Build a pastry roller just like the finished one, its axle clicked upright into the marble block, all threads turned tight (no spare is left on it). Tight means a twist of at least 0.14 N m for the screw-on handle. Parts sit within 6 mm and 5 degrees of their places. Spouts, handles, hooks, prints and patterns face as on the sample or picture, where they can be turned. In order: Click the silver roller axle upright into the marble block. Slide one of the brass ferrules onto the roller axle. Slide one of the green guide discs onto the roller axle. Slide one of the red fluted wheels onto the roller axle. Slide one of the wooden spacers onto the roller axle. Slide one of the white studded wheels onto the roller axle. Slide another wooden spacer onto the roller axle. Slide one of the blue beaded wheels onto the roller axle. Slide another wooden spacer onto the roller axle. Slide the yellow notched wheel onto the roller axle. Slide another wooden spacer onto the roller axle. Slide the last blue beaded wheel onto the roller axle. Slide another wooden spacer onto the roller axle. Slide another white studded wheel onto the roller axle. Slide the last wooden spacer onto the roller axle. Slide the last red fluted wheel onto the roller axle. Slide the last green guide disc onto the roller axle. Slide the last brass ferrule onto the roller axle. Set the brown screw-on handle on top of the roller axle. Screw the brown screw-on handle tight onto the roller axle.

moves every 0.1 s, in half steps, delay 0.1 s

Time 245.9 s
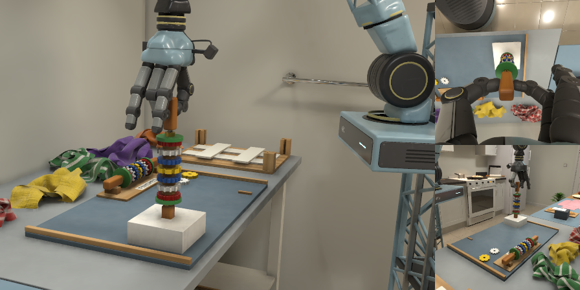C512 R475542516500600499449499414018t500477658i530597676m500518660r470597676e558411568

R502498498502588500500
R502498498500590500500e510498484
R504498497500590500500
R504498499502588500500
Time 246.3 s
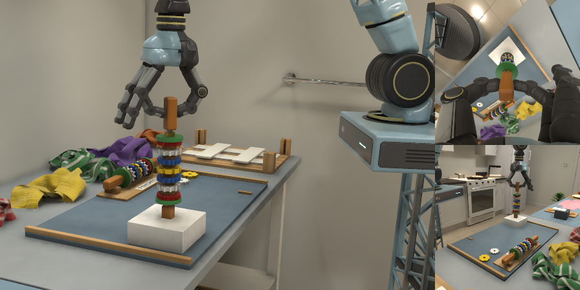C512 R475542517500600500407500464018t500477658i530597676m500518660r470597676e560410564

R502498498502588500500
R502498498500590500500
R502498498500590500500
R502498498500588500500
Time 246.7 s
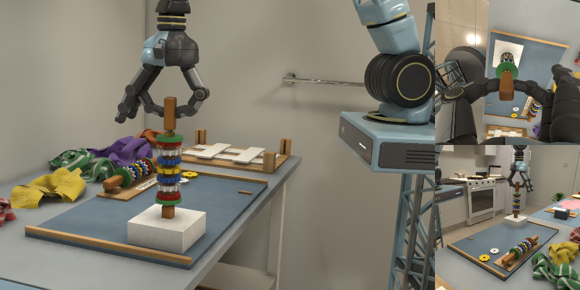C512 R476543517500600500405500530018t500477658i530597676m500518660r470597676e562409559

R502498498500588500500
R502498498500590500500
R502498498500590500500
R502498498500590500500
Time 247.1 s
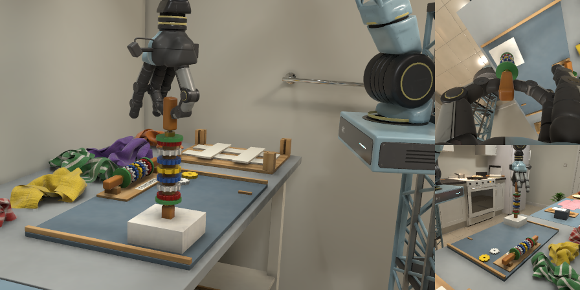C512 R476543517500600500444500583018t500477658i530597676m500518660r470597676e565409555

R502498498500588500500
R502498498500584500500
R502498498500574500500
R500498498500562500500
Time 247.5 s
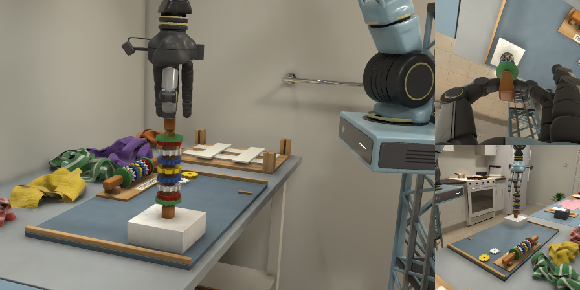C512 R476543517499600500507500600018t500477658i530597676m500518660r470597676e566409551

R500498498500546498500
R500498498500530498500
R500498500500514500500
hold
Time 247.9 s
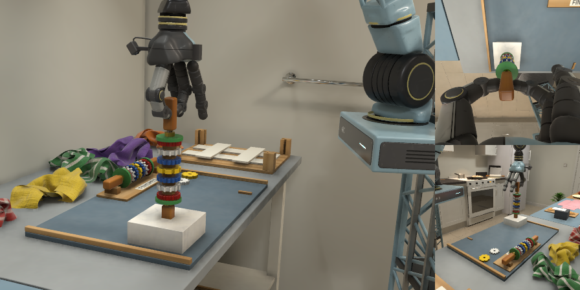C512 R476543517500600500541500591018t500477658i530597676m500518660r470597676e567409549

hold
R500498498500514500500
R500498498500528500500
R500498500500532500500
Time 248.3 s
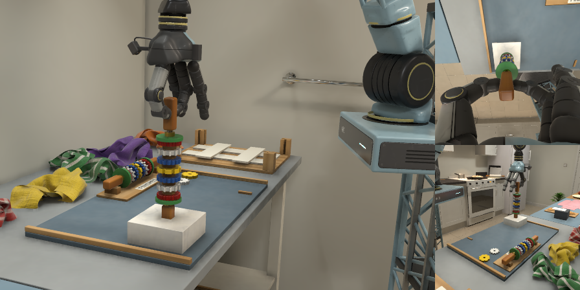C512 R476543517500600500546500589018t500477658i530597676m500518660r470597676e567409548

R500498500498528500500
R502498500498520500500m500476485r500499500
hold
hold
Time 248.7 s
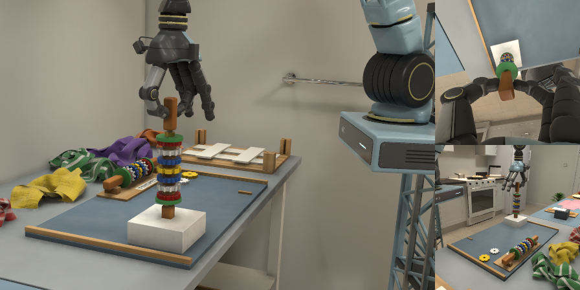C512 R476542517500600500560500580020t500476658i530597676m500520661r470597676e568409547

Rt500511495m500481489r500499500
R500498500t500504498m500493497r500499500
Rt500499500m500500501r500501500
Rm500501500r500501500
R500498500t500499500m500501500
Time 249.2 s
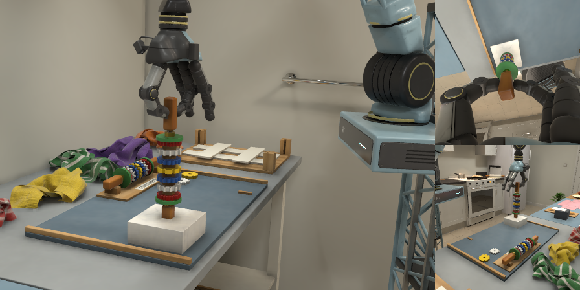C512 R476542517500600500561500579021t500475659i530597676m500520661r470595676e568409547

R500494500t500499499m500501499
R500480500t500497499m500503499
R500462502t500493500i500509495m500507499r500509495
R501444506t500492499i500516491m500511498r500517490
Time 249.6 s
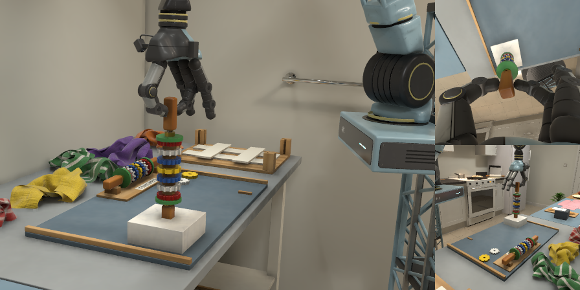C512 R476540517500600500562500579026t500473658i530597676m500523661r470596676e569409548

R500434514t500491501i500516490m500511499r500518489
R497438539t500490506i500513491m500510504r500516489
R493450564t500490510i500507495m500509509r500513490
R492462574t500494507i500508494
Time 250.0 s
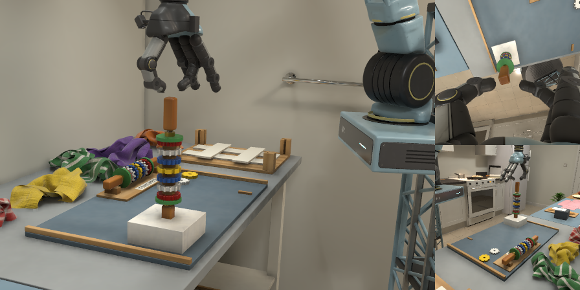C512 R476528521499600500562500578047t500464659i530612668m500534661r470615665e575406552

R491470568r500506495
R495478551i500506495
R497486533i500505495
R498492516i500505496
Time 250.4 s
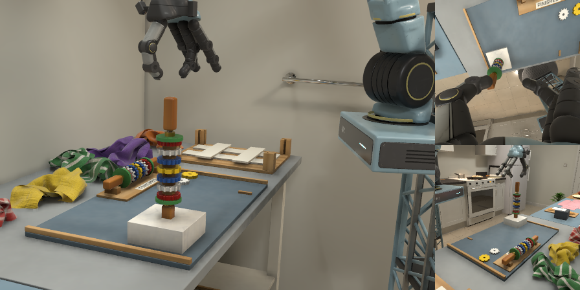C512 R474521535500600499562501578060t500458667i530620661m500541669r470624658e578404557

Ri500504496
Rt500500499
hold
Ri500505496
hold
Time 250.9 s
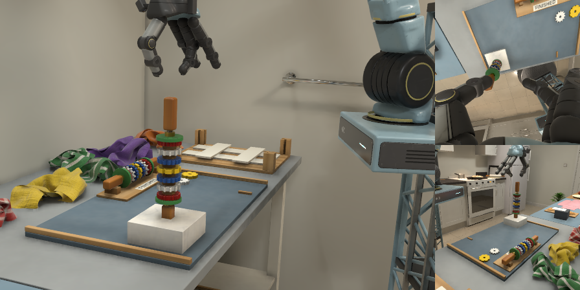C512 R474520537500600500562500578059t500458667i530622660m500541669r470624657e578404557

Ri500503497
hold
hold
hold
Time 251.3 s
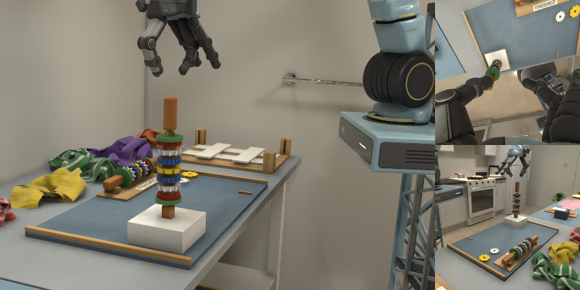C512 R474520537500600500562500578059t500458666i530625656m500541669r470624657e578404557

hold
R500500500
hold
hold
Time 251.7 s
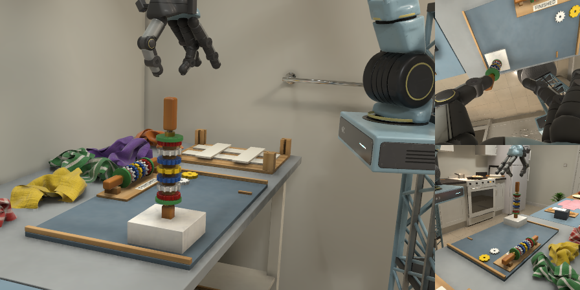C512 R474520537500600500562500578059t500458666i530625656m500541669r470624657e578404557

hold
hold
hold
hold
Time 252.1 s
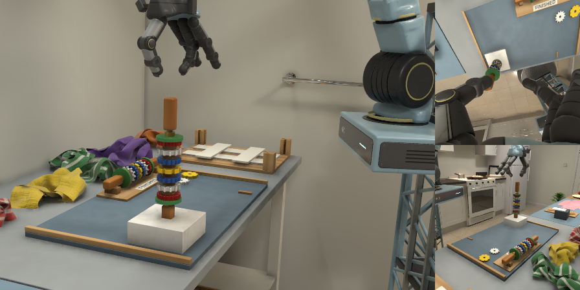C512 R474520537500600500562500578059t500458666i530625656m500541669r470624657e578404557

done
